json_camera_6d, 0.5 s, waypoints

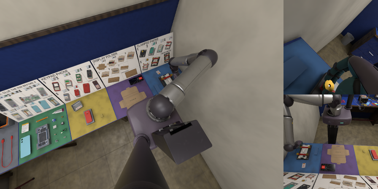R 362 -135 990, 3 39 92, 61 72 -32, 17, tips 16 32 124, 24 63 126, 7 65 125, -10 43 56, -22 42 51. Base. Camera 932, 0 -36 -93
{"arm": {"position": [0.362, -0.135, 0.990], "rotation": [0.789, -0.574, 0.216, 0.613, 0.722, -0.321], "gripper": 0.017, "thumb": [0.016, 0.032, 0.124], "index": [0.024, 0.063, 0.126], "middle": [0.007, 0.065, 0.125], "ring": [-0.010, 0.043, 0.056], "little": [-0.022, 0.042, 0.051]}, "base": [0.000, 0.000, 0.000]}

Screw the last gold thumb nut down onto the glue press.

{"arm": {"position": [0.361, -0.135, 0.990], "rotation": [0.911, 0.384, -0.148, -0.411, 0.837, -0.362], "gripper": 0.002, "thumb": [0.014, 0.044, 0.121], "index": [0.023, 0.056, 0.123], "middle": [0.006, 0.056, 0.122], "ring": [-0.011, 0.044, 0.055], "little": [-0.021, 0.042, 0.051]}, "base": [0.000, 0.000, 0.000]}
